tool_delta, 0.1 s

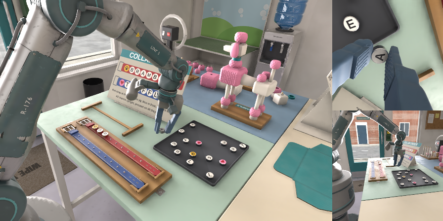R -6 481 696, -16 99 0, -99 -16 -5, 22. Base. Camera 1370, 2 50 87, 100 -4 0

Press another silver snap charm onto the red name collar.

R504561510499506471490 B500500500
